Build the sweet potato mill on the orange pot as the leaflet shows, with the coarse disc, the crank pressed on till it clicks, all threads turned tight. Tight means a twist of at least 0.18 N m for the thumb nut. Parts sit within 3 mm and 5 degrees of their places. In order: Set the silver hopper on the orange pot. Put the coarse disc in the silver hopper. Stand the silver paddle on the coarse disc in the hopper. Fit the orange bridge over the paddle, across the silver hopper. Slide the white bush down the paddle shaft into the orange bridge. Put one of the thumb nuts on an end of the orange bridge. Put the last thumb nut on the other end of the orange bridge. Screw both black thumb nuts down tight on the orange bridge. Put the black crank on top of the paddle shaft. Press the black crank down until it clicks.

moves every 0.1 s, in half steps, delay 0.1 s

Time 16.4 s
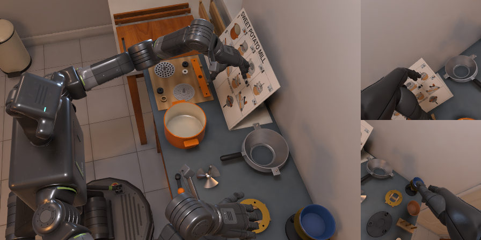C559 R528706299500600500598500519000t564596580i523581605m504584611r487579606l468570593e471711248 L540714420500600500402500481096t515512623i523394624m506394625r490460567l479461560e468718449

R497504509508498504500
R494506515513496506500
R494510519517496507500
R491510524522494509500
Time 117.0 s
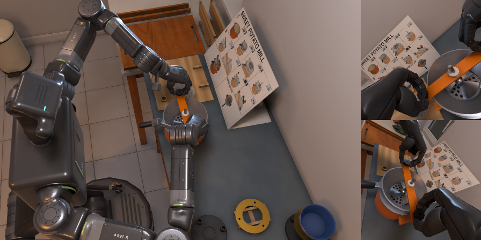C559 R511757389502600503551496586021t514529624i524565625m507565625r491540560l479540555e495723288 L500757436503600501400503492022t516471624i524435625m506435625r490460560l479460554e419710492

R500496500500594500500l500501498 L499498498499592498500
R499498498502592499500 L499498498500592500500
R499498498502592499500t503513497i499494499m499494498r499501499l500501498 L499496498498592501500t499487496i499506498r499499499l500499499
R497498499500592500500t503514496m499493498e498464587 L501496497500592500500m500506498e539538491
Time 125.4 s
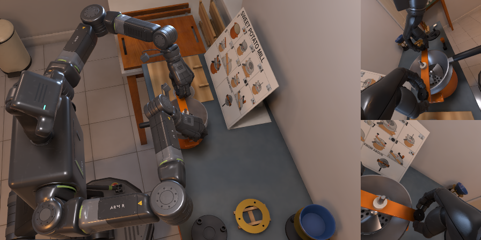C559 R511757389504600500600496507028t514525625i524568625m505568625r491540558l478540552e494705308 L500757437502600498437503578028t516475624i525433625m506432625r490459558l478459552e418719493

R499498496501404502500i500501500r499500503l501498502 L499496496499404498500i499498500r500502503l500500503
R499498498502404499500t501499500r499499504l500499505 L499498498499406498500r500500505l501502505
R499498498502406499500 L501498497499406498500t500501500r500500504l501501503
R501498497503406501500r500501504 L501498496500404500500l500500502
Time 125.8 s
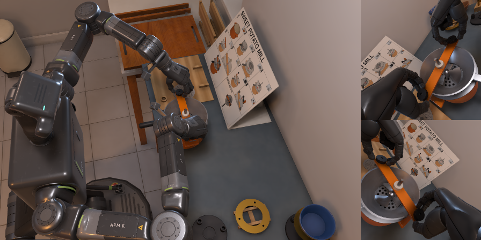C559 R511757389503600502574497567030t514524624i524569625m506569625r490539561l479539555e494711292 L500757437503600500403503524030t516475624i524431625m506431625r490461561l478459555e416717494

R501498497501406502500r500501504l501500502 L499496496500404500500r500500502l500500502
R501498497502406499500 L499496498502406499500r500500502
R499498498502404499500l500500502e510562524 L499498498502402499500m500499500r500500502e590470453
R499498498500398500500l500500501e513568552 L499498496500396500500
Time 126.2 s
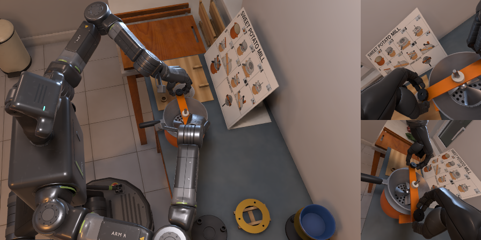C559 R511757389501600503528497596031t515523625i524569625m506569625r490540565l479539558e495719287 L500757437503600501405504468031t515476624i524430625m506431625r490460564l478460558e427713489

R497500497500394500500t500503500i500498500m501497500l500500501 L499498496501394502500t500498500i500502500m500502500r500500501l501501501e587454433
R497498499502406499500t500506500i500496500m501495500 L499498496501408502500t500496500i500505500m500504500e570446432
R497496499502432499500 L497496499503432501500m500504500e542442448
R496498499500482500500t500504500i500496500m500497500 L496498499501482502500t499496500i500504500m500504500
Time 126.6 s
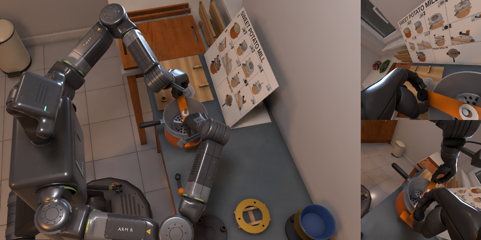C559 R512757389498600503455496589026t515526625i524568625m507567625r490540566l479539559e497729299 L501757436502600503453504412028t516475624i524432625m506432625r490460566l479461559e443705477

R496498499499530498500t500505499i499500500m500498499 L496496499501530502500t499500500i500501500m500501500
R497498497499572498500t500511497i499498499m499496498r500500497l500501498 L496498499500572500500t500495499i500503499m500502499r500499499l500500499e447506543
R497498497499594498500t501515495i499496498m499494497l501500497 L496498499500594500500t501489497i499505498m500504498r500500497l500500497
R497498499500602500500t503514496i500495499r500500497l501501497 L497498499500602500500t501486496i499507498m500505498
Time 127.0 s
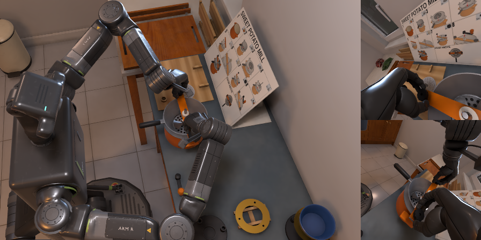C559 R512757389498600503457497590024t514527625i523566625m507566625r490540566l479539560e496728296 L500757436501600504451504413025t515474624i524434626m506434625r490460566l479461559e440702478

R496498501502602499500i499493499m500492498r500500497l501501498 L497498499500602500500r500500497l501500497e413534556
R496498501502600499500r500500497l501500498e495470479 L497496499500600500500i499508498m500506498r500500497l501499498
R496496499502598499500r500500497l500500498 L498496501498600501500r500500497l501499498
R497498499501598502500t503514496r500500497l500500498 L500496500498598501500r500500497l500500498
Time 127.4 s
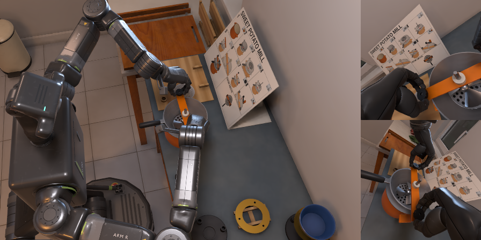C559 R511757389501600503531497595021t514529624i523565625m506565625r490540561l479540556e495722287 L500757436503600502404503471022t516471624i524435625m506434625r490460562l479461556e424707489

R498498501500598500500 L499496498497596499500t499488497r500500497l500500498
R498498501500596500500r500501498l500501498 L499496498499594498500
R500498500500594500500 L499498498499594498500r500499498l500499498e491516505
R500498500498594501500 L499496498499592498500
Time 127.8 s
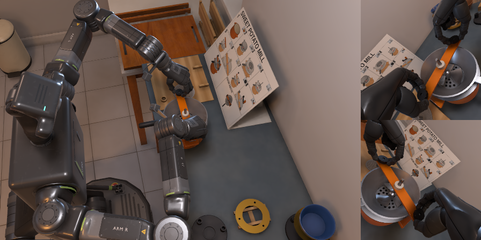C559 R511757389503600502583496556021t514528624i523565625m506565625r490540558l479540553e496717294 L500757437502600499406502535022t515472624i524436625m506435625r491460558l479460553e414714494

R499498498498594501500r499501498l500501498e499474591 L499496498500594500500e535536492
R497498499498590501500t502508498i500497499m500497498r500501499l500500499e492462589 L499496498500590500500t500493498i499503499m500503499
R499498498498578501500t500501500i500499500m500499500r500500501l500500501e488450578 L499498496500580500500t500499500i500501500m500501500r500500501l500500501e554532484
R499496498497558499500t500499500i500501500m500501500e484452558 L499496496499558498500t500501500i500499500m500499500
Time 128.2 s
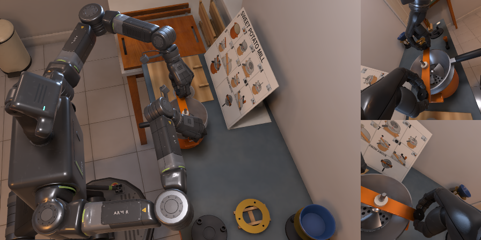C559 R511757389503600501600497505021t514528624i523565625m506564625r490541557l478541551e496712310 L500757437502600498439503579022t516472624i524436625m506435625r491459557l479459552e420719493

R499496496497532499500t501499500i500502500m500501500 L499498496500532500500t499501500i500499500m500498500
Rt501499500i500503500m500502500 Lt499502500i500498500m500497500
Rt501498500i500503500m500503500 Li500498500
Rt501498500
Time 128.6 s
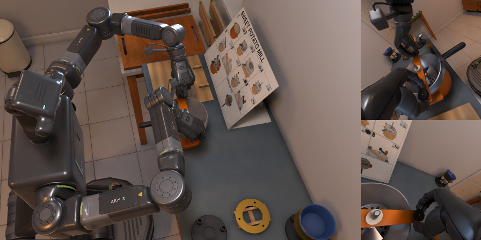C559 R512757389504600499596496472025t513526624i523566625m506566625r490541558l478541553e494706318 L500757437501600496468504595026t516474624i524434625m506434625r491460558l478459553e425721491

hold
R497498499i500501500m500502500r500500502l500500502
R497498499500490500500m500501500r500500504 L497496499502490499500i500499500m500499500r500501501l500501501
R497500499501468502500l501498503 L497496499502466499500i500498500r499500503
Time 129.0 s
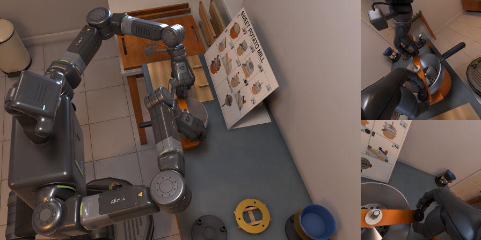C559 R511757389504600499596496472030t514524624i523569625m506569626r490541559l478541553e494706318 L500757437501600497468503595029t516476624i524432625m506432625r491460558l478459553e425721491

R497500497503442501500t501500500r500500504l501498504 L497496497500440500500m500499500r500500504l500500502
R496498495503420501500r500500502l500499502e506506422 L497498497499420498500m500499500r500501503l501502503
R498496494502408499500r500500502l500500502 L497498497499408498500t499501500r500500502l501501505
R501496496500404500500r500500502l500500502 L497496497499404498500r500500502
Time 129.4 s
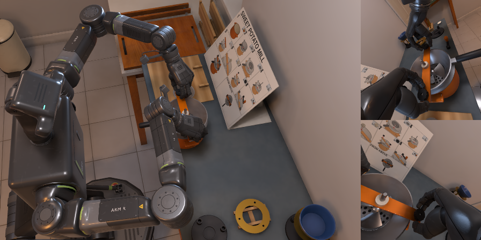C559 R511757389503600500600497506031t515524624i524569625m506570626r490541564l479539557e495707308 L500757437502600498438503578030t516476624i524430625m506431625r491460562l479460555e419720494

R499498498502404499500 L499496496500404500500r500500502
R499500498502404499500e495524428 L499498496500404500500r500500502l500500501
R499500498502406499500e493518441 L501498496500406500500l500500501
R501498496502406499500 L499498498499406498500r500499501e551488483
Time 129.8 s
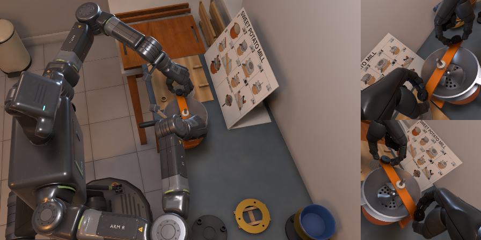C559 R511757389502600502570497571031t515524624i524569625m506570626r490541565l479539559e494711292 L500757437503600500401503517031t515476624i524430625m506430625r490460565l479461559e416718494

R499496498503408501500 L499496498499406498500r500499501
R499498498503408501500r500499501 L499498498500406500500
R502496499502408499500e511568521 L501496496500406500500e587468456
R501498497499400498500e513590552 L501498496501400502500e590462442
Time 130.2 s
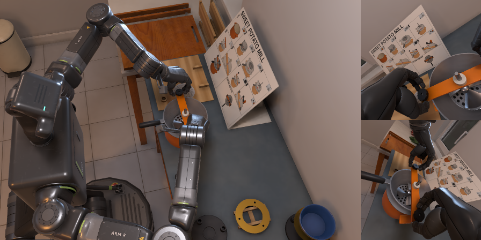C559 R511757389500600504515496599031t515524624i524569625m506570626r490540566l479539559e494717287 L500757437504600501411504455031t515476624i524430625m506430625r491460566l479461560e427715490

R499500496500394500500t500501500i500499500m500498500 L499498496501394502500t500498500i500502500m500501500e588444430
R497500497502404499500t500505500i500496500m500495500 L497498497501404502500t500495500i500505500m500504500e570438432
R497498499502424499500m500495500 L497496499503424501500e549438439
R496498499501470497500t500504500i500496500m500496500 L496496499503470501500t500496500i500504500m500504500
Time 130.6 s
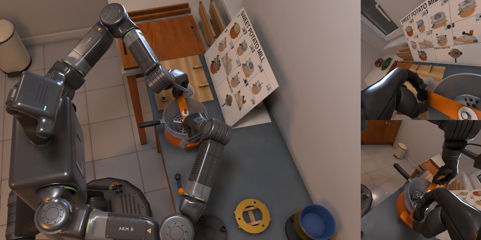C559 R512757389497600504452496587026t515526624i524567625m506567626r490540566l479539559e497730299 L500757436502600503457504410026t515474624i524433625m506433625r491460566l479461560e443705478

R496496499499520498500t500503499i500499500m500498499r500500499 L496496499500522500500t501497499i499501499m500501499e482484508
R497498499497568499500t500509497i500497499m500497498r500500497l500500498 L496498499498568501500t501491498i499503499m500503499r500500498l500499498
R497498499498596501500t501514496i499495498m500494497l501500497 L497498499500594500500t501486496i499506498m500505498r500500497l501500497
R497498499500606500500r500500497 L497498499500604500500l501500497e414530565
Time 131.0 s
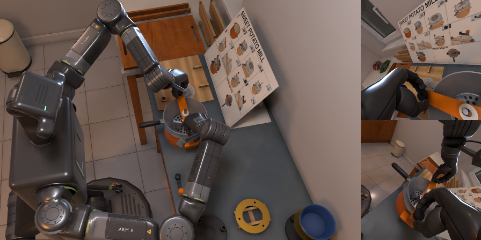C559 R511757389498600503469497595022t514528624i524565625m506565625r490540565l478539558e496730298 L500757436502600503440503420023t516472624i523434625m506434625r491459565l479461559e441701478

R497496499502604499500t503513497i499494499m500493498r500500497l501501497 L498498501500604500500i499507498m500506498r499500497l501500497
R497496499502600499500r500500497e495470479 L498498501500602500500t499488497r499500497
R497496499502598499500r500500497l500500498e500482500 L500498500499600498500l500500498
R498498501500598500500i499494498r500500497l500500498 L500498500499598498500r500499497l500500498
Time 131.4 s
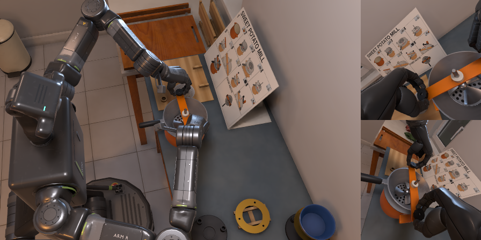C559 R511757389501600503537497593021t515529624i524565625m506565625r491540561l479540555e495724288 L500757436503600502403503477022t516471624i524435625m506434625r490460561l479461555e424707489

R498498501500598500500 L500498500500598500500e452526520
R498496501500596500500r499501498l500501498 L500498500500594500500r500499497l500499498
R497496499500594500500 L499498498500592500500
R500498500500592500500 L499498498497592499500
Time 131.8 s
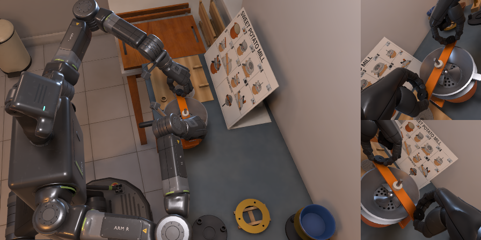C559 R511757389503600502586496551021t514528624i524564625m506565625r490540558l479541553e496720294 L500757437503600500409503541022t516471624i523435625m506435625r490459558l479460553e414713494

R500498500498592501500r500501498l500501499e500470587 L499496498500592500500t499489497i500505499m500504499r500499498l500499499e531536498
R499496498498590501500t502509498i499497499m500496499r500501499e491448587 L499496498499590498500t499493498i500503499m500503499r500499499e547542490
R497496499498580501500t501502500i500499500m500499500r500500501l500499500e486438577 L499498498500580500500t500498500i500501500m500501500r500500501l500500501
R499496498498556501500t500499500i500501500m500501500r500499501l500499501e482438554 L499498496500554500500t500501500i499499500m500499500r500501501l500501501e530506490
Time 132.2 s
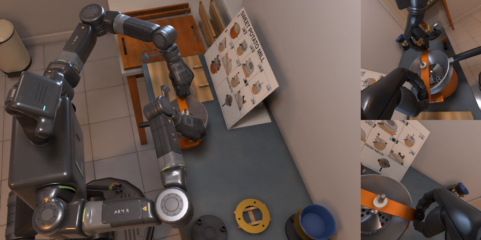C559 R511757389503600501600497500022t514528624i524564625m506565625r490541557l478542552e496714310 L500757437502600498442503582022t516472624i524435625m506434625r490458556l478459552e419719493

R499496496500508500500t501499500i500502500m500501500e488452508 L499496496500508500500t500501500i499499500m500498500e508504497
R499498496500462500500t501498500i500503500m500502500e497478467 L496498495500462500500t499502500i500498500m500498500
R496498495500428500500t501498500i500503500m500503500 L497498497502428499500i500498500m500498500
R497498497500414500500 L497496497502412499500i500498500
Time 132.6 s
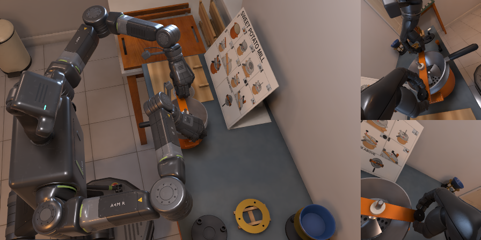C559 R511757389504600500600496495027t514525624i524567625m506567626r490540558l478541552e494705313 L500757437502600497447503585027t516474624i523433625m506432625r490459558l478460553e421720493

R499498496500406500500m500502500r500500501 L499498496500406500500t500502500i500499500r500500501l501500501
R499498496500404500500i500501501r500500502l500500502 L499498496500406500500i500499500m500499500r500501504l501501504
R501498496500406500500r500501505l501498503 L499498496499406498500
R499500496501406502500i500501500l501499505 L499496496499406498500i500499500r500502503
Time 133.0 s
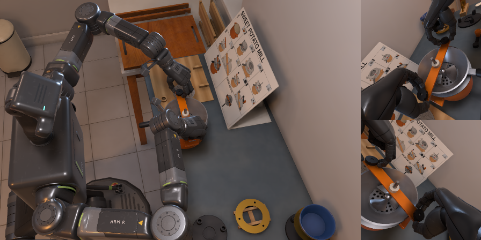C559 R511757389503600501587497548030t514524624i524569625m506569626r490540559l478541553e495709296 L500757437503600499410503544030t515476624i523431625m506431625r490459559l479460554e415718494

R501498497503406501500t501500500r500500503 L499496496499404498500m500499500r500500502l500500502
R499498498503406501500r500500502l500500503 L499496498500404500500r500500502
R501498497502406499500r500500502 L499498498500404500500r500500502l500500502
R501498497502406499500r500500502l500500502 L499498498500404500500r500500502
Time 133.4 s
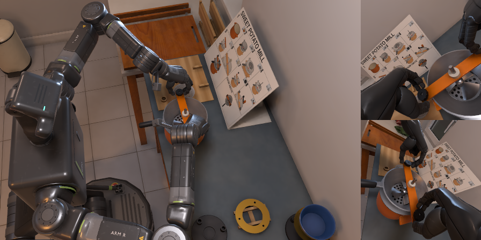C559 R511757389501600503534497594031t515524624i524569625m506570626r490541564l479539558e494717287 L500757437504600501404504474031t515476624i523431625m506430625r490460563l478461557e422715492

R499498498502400499500e513570544 L499498496500400500500r500500502l500500502e592470446
R497498499500392500500m500499499r500500501 L499500496501394502500t500499500r500499502e591448432
R497500499500398500500t500505500i500496500m500494499 L499498496501400502500t500495500i500504500m500504500e577434428
R499496498502418499500m500495500 L499496498503418501500e553434438
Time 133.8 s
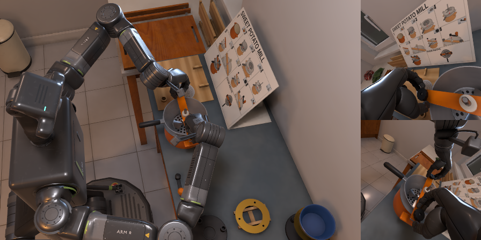C559 R511757389498600503466496594030t515524624i524569625m506569625r490541566l478539560e496728294 L500757436503600502442504419031t515476624i523431625m506430625r490460566l478461560e438709482

R496498499502462499500t500505500i500496500m500496500 L497496499503460501500t500495500i500504500m500504500l501500500e521444461
R496498499499512498500i500499500m500500499 L496498499501512502500t500498499i500500499m500501500
R497498497499558498500t500508497i499498499m500498498r500500498l501500498 L496498499501558502500t501492498i500502499m500502499r500500498l501500498
R497498497499588498500t501512496i499497499m500496498r500500497 L496498499500588500500t501487496i499505499m500505498r500500497
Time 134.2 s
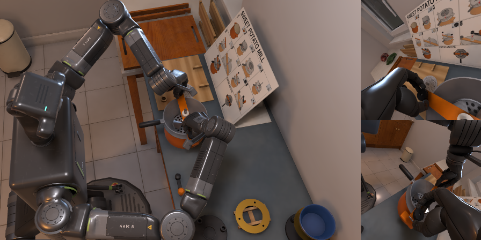C559 R512757389498600503452496588024t515527625i524566625m506566625r490541566l478539560e497729301 L500757436502600503456504410025t515473624i524433625m506433625r490460566l479461560e444698474

R497498499500602500500t502509498m500496499l501500497 L497498499500600500500t501487496i499506499l501500497
R496498499500602500500t502510498i500495499m500494499r500500497 L498496501500602500500t500487497i499507499m500506498r500500497
R496498501501600502500t503511498i499494499r500500497l501500497 L498496501500600500500t500488497r500500497l500500497
R498498501501600502500t503513497m499494498r500500497e498472494 L498498501500600500500
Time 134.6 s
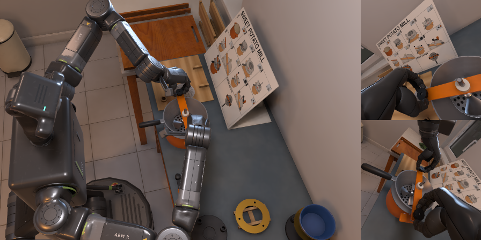C559 R511757389501600503516497599022t514528624i524565625m507565625r490541562l479539557e495725289 L500757436503600502410503457022t516470624i523434625m506434625r491460562l480461556e430704486

R498498501500600500500r500500497l500500498 L497498499500598500500r500500497l500500498e427530535
R497498499500600500500t503514496l500500498 L499498498498598501500l500499498
R498496501500596500500r500501497l500500498 L499496498498596501500r500500497l500499498
R500498500500592500500 L499498498499594498500
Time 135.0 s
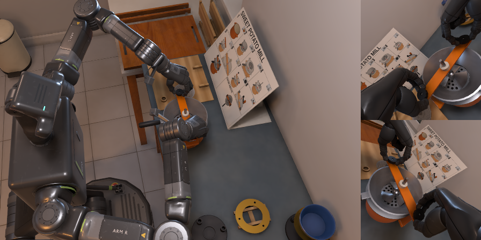C559 R511757389502600503568497573021t514528624i523565625m506564625r490540559l479539554e495719290 L500757437503600500401503514022t516471624i524434625m506434625r491460559l479460554e416711493

R500498500499592498500l500501498 L499498498499592498500r499499498l500499498
R499498498498592501500 L499496498500590500500e527530497
R498498501498592501500t503511497i500496499m500496499r499501499e497472592 L501496497500590500500t500490497i499505498m500504498e543540490
R498498501498582501500t501504499i500498499m500498499r500501500l500500501e488452584 L501498496500582500500t500496499i500502499m500502499r501500500l500500501
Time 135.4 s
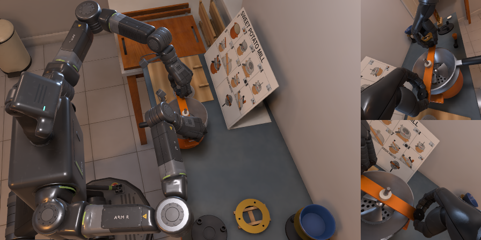C559 R511757389503600502598497520021t514528624i523565625m506564625r491541557l479540552e496715304 L500757437502600498427503569022t516471624i524435625m506434625r490459557l478459552e416716494

R497496499497566499500t500499500i500501500m500501500r500500501l500499501 L499496496499566498500t499500500i500499500m500499500r501501501l500501501
R497498497498522501500t501499500m500501500e485450526 L498496494499522498500t499501500m500498500
R499498496498476501500t501499500i500503500m500501500r500499500 L497498497502476499500i500498500m500497500
R498496494500436500500t501498500i500503500m500502500 L497498497503436501500t499501499i500497500m500497500
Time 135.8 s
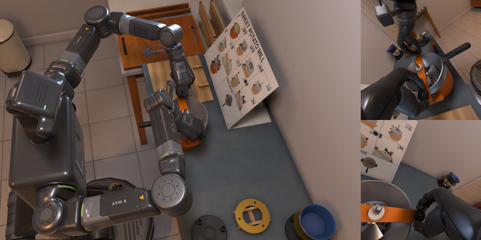C559 R511758389503600500598497481025t513526624i523566625m505566625r490541558l478540552e494707316 L500757437502600496459504591026t516474625i524434625m506433624r491460558l478460552e423720492

R498498494501416502500t500498500 L496498495502416499500t500502499i500497500m500498500
R498498494501408502500 L498496494499408498500t500502500
R499498496500406500500t500499500i500501500m500501500r500500502l501500502 L499496496499406498500r500500501l501500501
R499498498502406499500t501499500m500501500r500499504l501500503 L497498499498404501500r499500503
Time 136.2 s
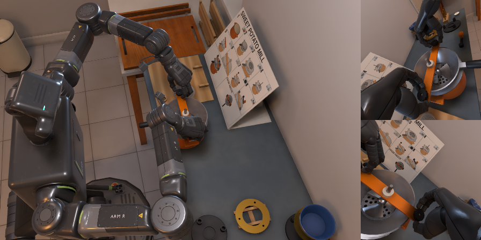C559 R511757389503600501593497536029t514524624i523569625m506568625r491541557l478539552e495708302 L500757436503600499417503556030t515475624i524430625m506431624r491460558l478460552e416718494

R499498498502406499500i500501500m501501500l501499503 L497498499500404500500t500501500r499501504l501501505
R499498498502406499500t501500500m501501500r500500506l500499503 L499498498500406500500m500500501r499499505
R499498498502406499500 L501496497499406498500r500499504
R501498497500406500500l500500502 L501498496500404500500r500499503l500500502
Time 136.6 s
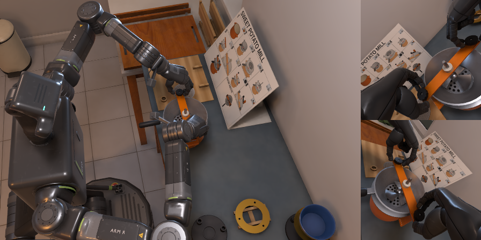C559 R511757389502600503553497585031t515524624i523570625m506569625r491540563l479538556e494714289 L500757437503600500400503495031t515476624i524430625m506430625r490460563l479461557e418716493

R501498497500406500500 L499498496502404499500r500500502l500500502
R499498498502402499500r499500501l500500502e511566534 L499498496502402499500
R499498498502396499500 L499498498500396500500r500500501e590468440
R497500499502404499500e510548568 L499498498501404502500e578456438
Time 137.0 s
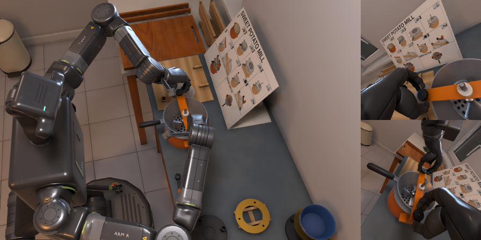C559 R511757389499600504490496599031t515524624i523570625m507569625r490540566l479538559e495724289 L500757437504600502424504435031t515476624i524430625m506431625r490460565l479461559e433712486

R497496499502442499500l500501501 L497494499503442501500
hold
L495498497
hold
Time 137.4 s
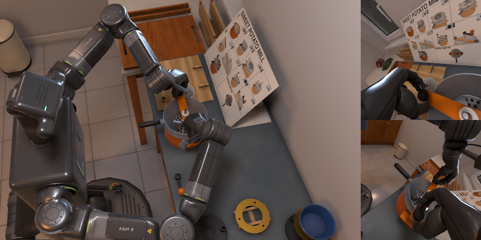C559 R511758389498600504457496590031t515524624i523570625m507569625r490540566l478539560e497730298 L500757437502600504451505413031t515476624i524430625m506431625r490460566l479461559e443706478

R499498498500500500500
hold
hold
L499500498
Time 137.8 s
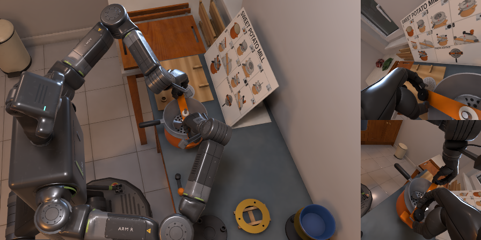C559 R511757389498600504457496590031t515524624i523570625m507569625r490540566l478539560e497730298 L500757436502600504451504413031t515476624i524430625m506431625r490460566l479461559e443706478

L499500498
hold
hold
R499498498499500498500 L500496500498498501500e497490499
Rt500502500i500498500m500498500 Lt500498500i500502500m500503500e494486500
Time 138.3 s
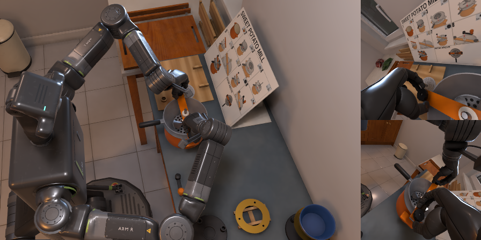C559 R511757389498600504457496590031t515524624i523570625m507569625r490540566l478539560e497730298 L500758436502600504451504413031t515476624i524430625m506431625r490460566l479461559e443706478

Rt500504500i500496500m500496500 L498494501t500496500i500504500m500505500
Rm500496500 Lt500501500i500504500m500505500
Rt500504500i500496500m500496500 Li500504500m500506500
Rt500499500i500496500m500495500 Li500504500m500501499
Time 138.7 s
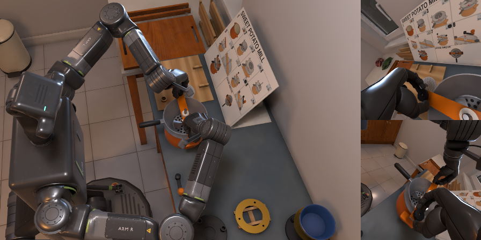C559 R511757389499600503457496590026t515526624i523567625m506567625r490540566l478539560e497730298 L500757437502600503452503413026t515475624i524433625m506434626r490460566l479461559e443705478

Rt500501500i500501500m499500500 Li500504500m500500499
Rt501507498i500498499m500498499r500500499l501500499 Lt500499500i499500500m500502499
Rt501515497i499496499m500496498r500500497l501500497 Lt501492499i499502499m500505499r500500499l500500499
Rt502518495i499492498m500493497 Lt501486497i499506498m499508498r500500497l500500497
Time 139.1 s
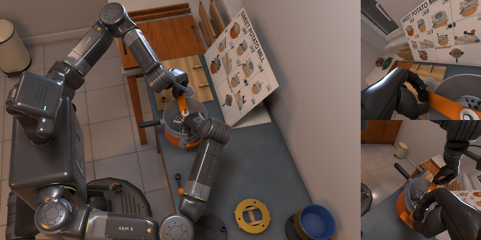C559 R511757389499600503457496590025t515525624i524565625m506565625r490540566l478539560e497730298 L500757437502600503452503412027t515477624i524436626m506435625r490460566l479461559e443705478

R497496499t501516496r500500497l501500497 Lt501486497m499508497l501500497
R497496499500502500500t501516496i499491498m499491497r500500497l501501498 L497498497500504500500r500500497
R497496499500520500500l501501498 L497498499500522500500t501487497i499507498m500509497r500500497l501499498
R497496499500540500500m500492497r500500497l500500498 L497498499499540498500t501487497l500500498
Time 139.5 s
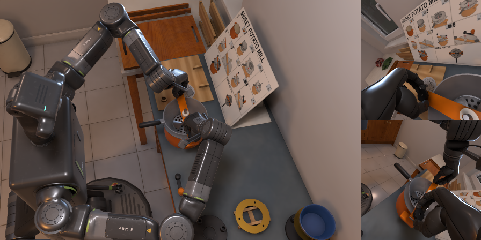C559 R512757389498600503457496590021t515528624i524564625m506564625r490540562l479540556e497730298 L501757437501600503451503413022t515474624i523437625m506437625r490460563l479461556e442705478

R497498499499552498500t502517495l500500498 L497498499499550498500t501486497i499507498m500509497r500500497l500500498
R497498499500554500500r500501497l500500498 L497498497500554500500l500500498e454506532
R497498499500554500500 L497498497500556500500t500485496i499508498m500509496r500499497l500499498
R497496499502552499500r500501498l500501498 L497498499500552500500t499485496l500499498
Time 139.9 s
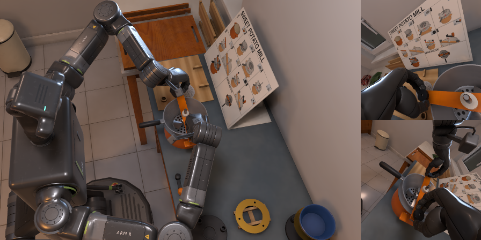C559 R511757389500600503482497598021t514528624i524564625m506564625r490540559l479540554e496728292 L501757437503600502430504428021t516474624i523437625m506438625r490460560l479461554e435706483

R497496499502534499500e496480482 L499498498499534498500r500499498
hold
R497498499500502500500r500501499l500501499 L499498496500502500500r499499499l500499499
hold
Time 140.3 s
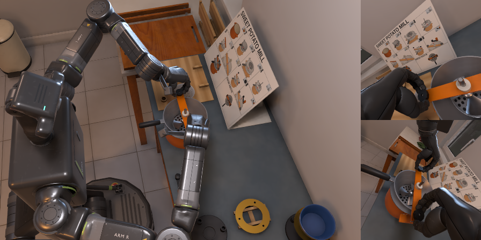C559 R511757389501600504510496599021t514528624i524564625m506564625r490541557l478541552e495725288 L500757437503600501413504452021t516474624i524437625m506438625r490459557l479460552e429708487

hold
R497498499500522500500 L497498499500520500500t499485496r500499499
R497498499500542500500 L497498499500542500500
R497496499500554500500 L496498499500554500500
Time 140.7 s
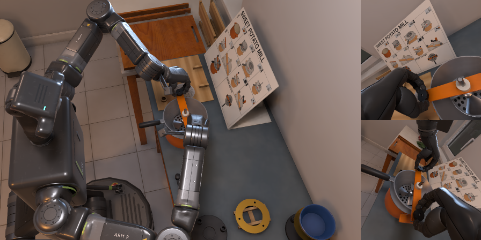C559 R511757389501600503515497599021t514528624i524564625m506564625r490542556l478542551e495724288 L501757437503600501411503455021t516474624i524438625m506438625r490458556l478459551e428709488

R497498499500554500500 L496498499499554498500
R499498498500554500500 L497498499499554498500
R499496498500552500500t504517495r500501499 L497498499499550498500
R499496498502534499500 L497498499500532500500
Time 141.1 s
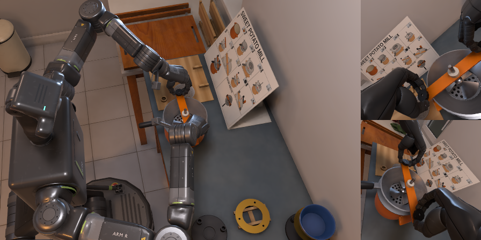C559 R511757389502600503549497587021t514528624i524564625m506564625r490542556l478542551e495720288 L500757437504600500401504491021t516474624i524438625m506438625r490458556l478459551e420713492

L497498499500514500500
hold
hold
hold
